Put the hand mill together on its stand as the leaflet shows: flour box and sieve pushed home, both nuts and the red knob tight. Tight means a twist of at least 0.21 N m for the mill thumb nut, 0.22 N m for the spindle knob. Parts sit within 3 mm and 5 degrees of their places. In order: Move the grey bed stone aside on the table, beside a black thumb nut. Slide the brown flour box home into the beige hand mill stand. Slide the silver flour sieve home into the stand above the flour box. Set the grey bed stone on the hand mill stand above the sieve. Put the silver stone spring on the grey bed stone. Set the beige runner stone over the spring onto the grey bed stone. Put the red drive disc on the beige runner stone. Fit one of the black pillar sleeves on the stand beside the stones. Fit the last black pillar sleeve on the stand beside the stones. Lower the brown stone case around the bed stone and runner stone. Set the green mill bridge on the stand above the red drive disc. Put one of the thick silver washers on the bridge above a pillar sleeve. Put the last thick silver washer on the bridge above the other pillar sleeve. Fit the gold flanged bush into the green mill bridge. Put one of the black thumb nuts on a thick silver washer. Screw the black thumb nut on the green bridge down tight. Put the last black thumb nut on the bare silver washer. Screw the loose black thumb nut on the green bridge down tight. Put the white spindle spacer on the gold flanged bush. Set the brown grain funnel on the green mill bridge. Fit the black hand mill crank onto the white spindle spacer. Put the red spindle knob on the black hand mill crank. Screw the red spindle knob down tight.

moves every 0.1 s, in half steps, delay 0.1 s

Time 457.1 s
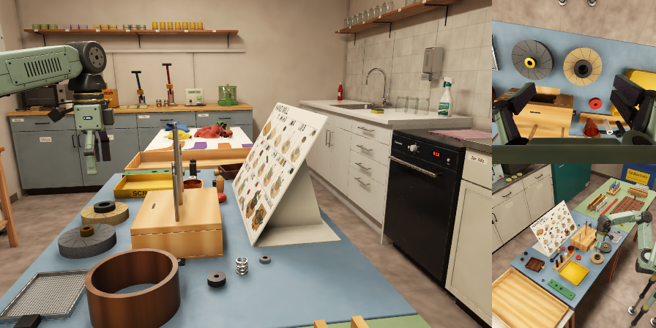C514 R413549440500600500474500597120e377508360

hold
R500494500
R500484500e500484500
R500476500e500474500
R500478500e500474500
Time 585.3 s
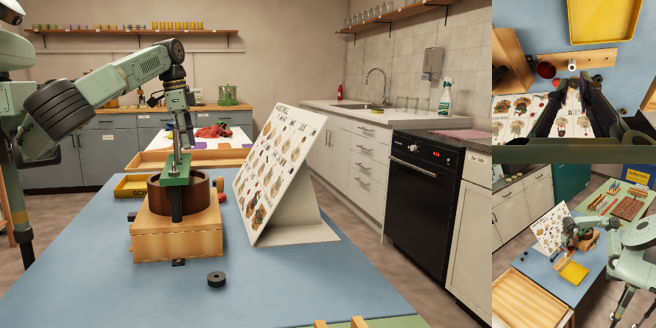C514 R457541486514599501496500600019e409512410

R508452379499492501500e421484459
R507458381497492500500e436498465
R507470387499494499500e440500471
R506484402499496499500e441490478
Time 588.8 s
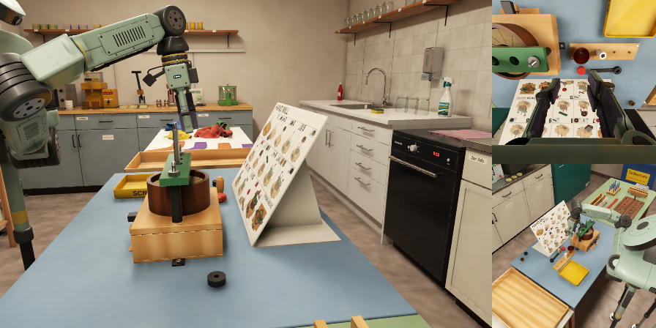C514 R464528468516599501488501599048e396502405

R528528616501500496500e571496555
R531532616e584518559
R538540615504500496500e582522565
R544544609503500494500
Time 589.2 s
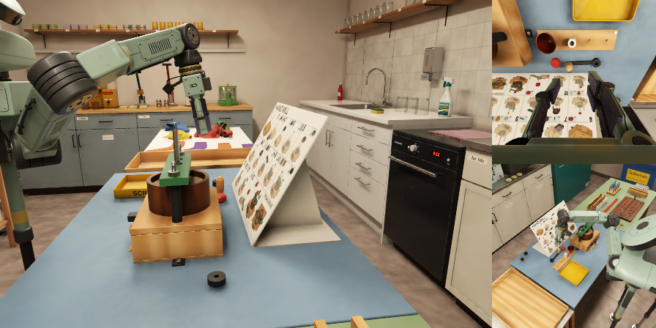C514 R470534494518598501488501599048e412501418

R550546604e576532574
R555548600501498496500e576544576
R566556597501498496500e565540580
R571554588503500494500
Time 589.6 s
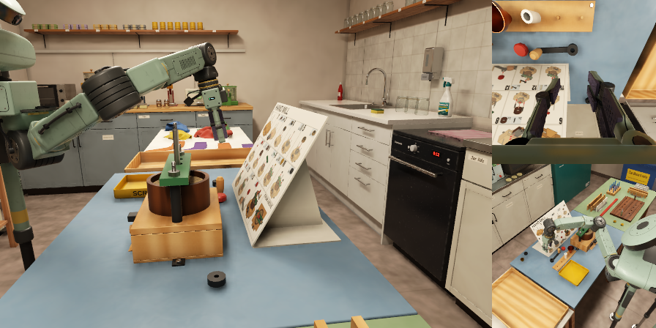C514 R481544516520598502487501599048e428507435

R574554582503500494500
R582556579
R587556570501500496500
R592556566503500494500
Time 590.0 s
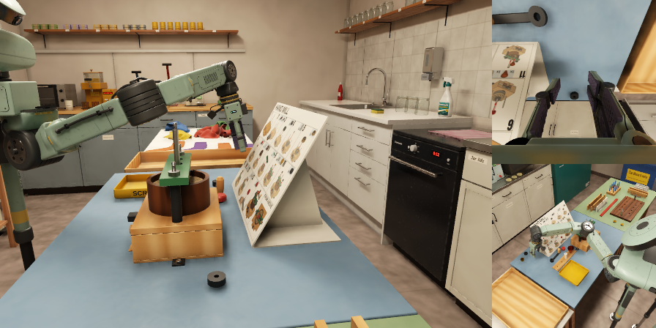C514 R498556534522597502488500599048e438513454

R593554562
R590552559501498496500
R573542551
R549528538501500496500
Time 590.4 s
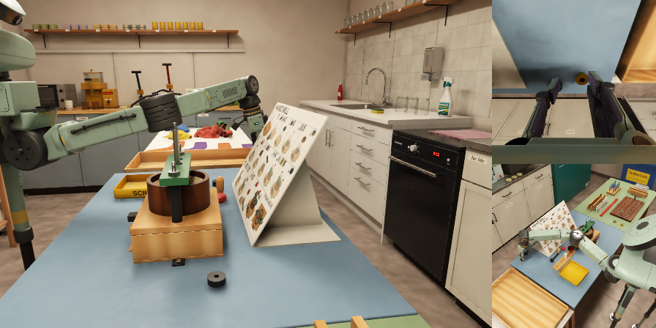C514 R516567548524597503487500599048e444521475

R528514520
R510506504500500497500
hold
hold
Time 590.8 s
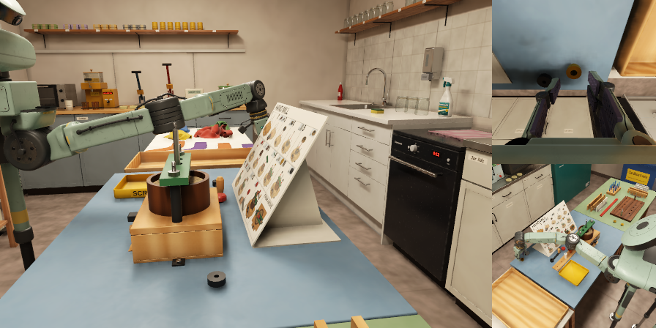C514 R521569552525597503487500599048e444524486

hold
hold
R500516500
R500530500
R500530500
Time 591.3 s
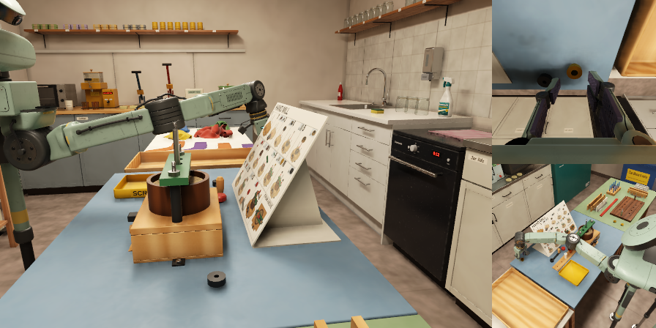C514 R521570552526597504487500599048e444524485

R501516499
R500506500
hold
R500500500500500500476
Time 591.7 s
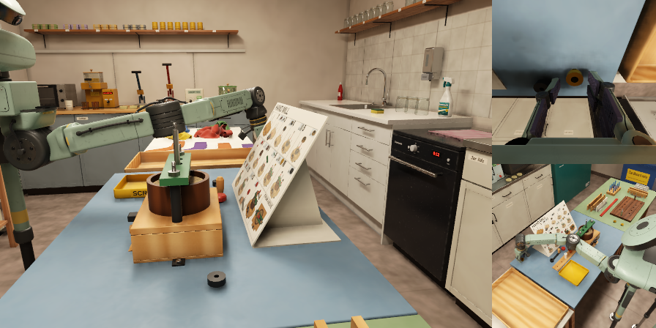C514 R521575552526597503487500599048e444526484

R500500500
hold
hold
hold
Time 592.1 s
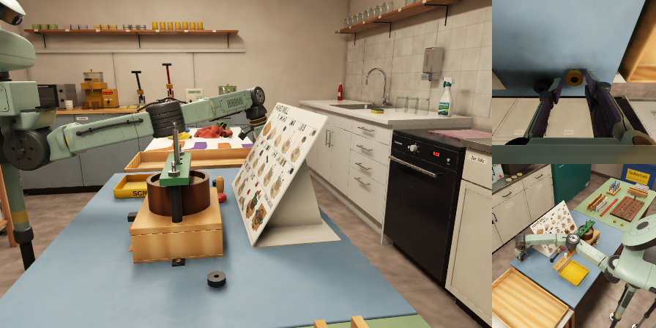C514 R521575552526597503487500599036e444526484

hold
hold
R500500500500500500494
hold
hold
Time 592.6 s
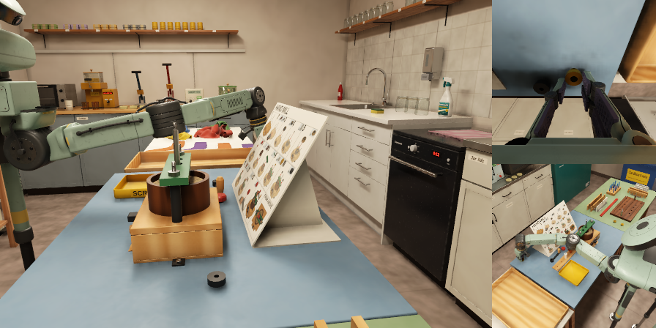C514 R521575552526597503487500599027e444526484

hold
hold
R491480495
R480458484
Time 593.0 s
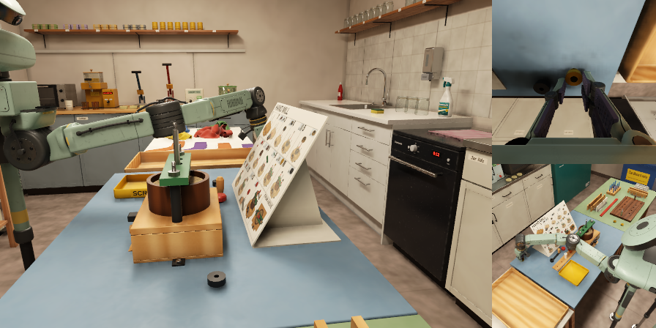C514 R521575552526597503487500599027e444526484

R458440463500502500500
R434436444500504500500
R424436429501504501500
R421438418500506503500
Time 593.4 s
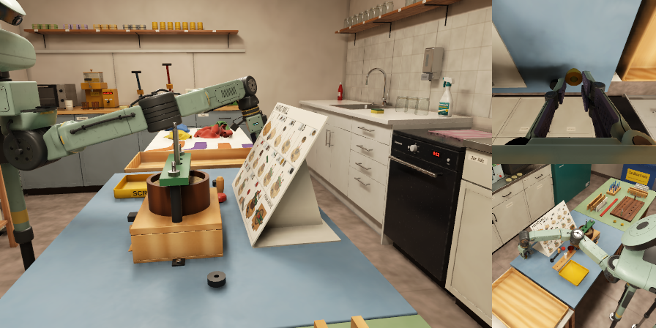C514 R513564545527596503489500599027e443519471

R423442415499506504500
R426442412497506503500
R429442406499506501500
R430444402500508503500
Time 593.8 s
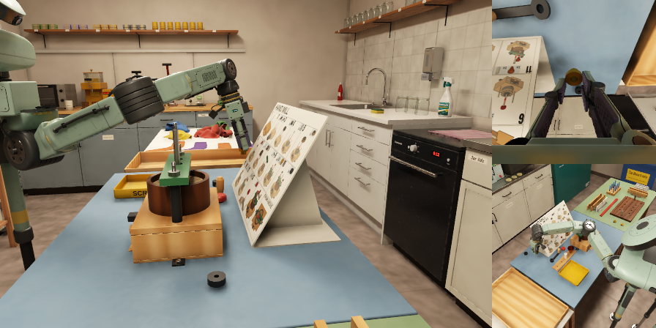C514 R496551527527596502492500600027e436510449

R436446402500508503500
R440444397500508503500e442484419
R445444394500508503500e441490423
R449448393499508501500
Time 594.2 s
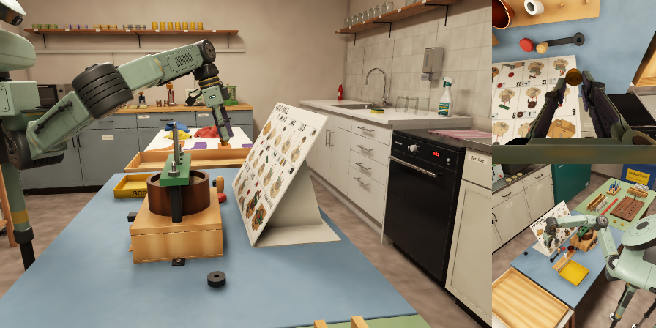C514 R482539506527596501498499600027e424505429

R454450391499508501500
R456448388499508501500
R462450385500508503500
R468452385500508503500
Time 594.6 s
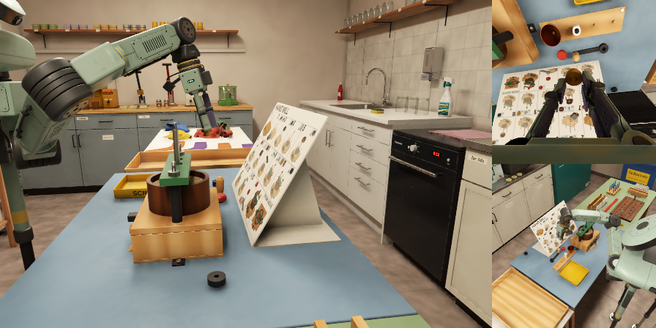C514 R471526479527596499504499600027e405504410

R472454384499508501500
R474454381499506501500
R481456379499506501500e435498467
R486460375499506501500e434492474
